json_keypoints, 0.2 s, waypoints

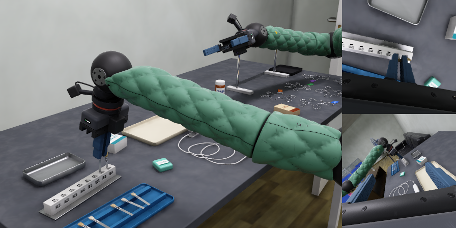R 568 -456 244, 85 52 -7, 46 -80 -38, 110. L 995 -125 84, 17 -19 -97, -75 -66 0, 7. Camera 1044 716 495, -24 -90 -36, -97 26 -1
{"right": {"points": [465.8, -519.2, 252.3, 537.7, -404.3, 268.5, 597.7, -508.5, 219.1]}, "left": {"points": [975.2, -102.1, 200.4, 985.1, -134.3, 84.4, 1005.5, -116.1, 84.4]}}

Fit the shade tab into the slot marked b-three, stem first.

{"right": {"points": [465.8, -519.2, 252.2, 537.7, -404.4, 268.4, 597.8, -508.6, 219.1]}, "left": {"points": [974.3, -102.5, 194.5, 987.1, -132.2, 78.5, 1002.1, -119.0, 78.5]}}
